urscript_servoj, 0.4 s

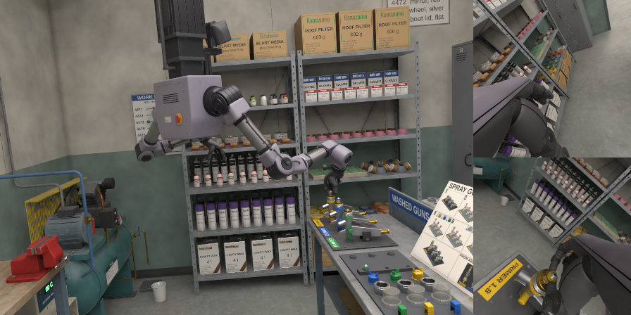R joints 21 23 81 53 -86 -60, 526 -349 140, -2 -3 -100, 51 86 -4, 7, tips 15 30 108, 22 61 109, 5 43 69, -11 40 61, -27 38 56. L joints -15 48 137 28 -76 34, 401 362 283, 0 0 -100, -100 0 0, 96, tips 15 12 123, 26 -105 124, 5 -106 125, -16 -106 122, -40 -102 103. Torso joints 654. Base. Camera -949 -1427 583, 64 76 -13, 76 -65 -8
servoj([0.3593, 0.3990, 1.4172, 0.9213, -1.4959, -1.0551]) # right
rq_move(236) # right
set_thumb([0.015, 0.030, 0.108]) # right
set_index([0.022, 0.061, 0.109]) # right
set_middle([0.005, 0.043, 0.069]) # right
set_ring([-0.011, 0.040, 0.061]) # right
set_little([-0.027, 0.038, 0.056]) # right
servoj([-0.2688, 0.8332, 2.3929, 0.4848, -1.3297, 0.5925]) # left
rq_move(0) # left
set_thumb([0.015, 0.012, 0.123]) # left
set_index([0.026, -0.105, 0.124]) # left
set_middle([0.005, -0.106, 0.125]) # left
set_ring([-0.016, -0.106, 0.122]) # left
set_little([-0.040, -0.102, 0.103]) # left
set_torso([0.654])
set_base([0.000, 0.000, 0.0000])

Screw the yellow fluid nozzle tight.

servoj([0.1532, 0.2970, 1.6728, 0.4122, -1.2170, -0.1761]) # right
rq_move(255) # right
set_thumb([0.018, 0.042, 0.104]) # right
set_index([0.021, 0.049, 0.103]) # right
set_middle([0.005, 0.043, 0.064]) # right
set_ring([-0.011, 0.041, 0.058]) # right
set_little([-0.027, 0.039, 0.053]) # right
servoj([-0.2701, 0.8347, 2.3928, 0.4834, -1.3282, 0.5933]) # left
set_base([0.000, 0.000, -0.0001])
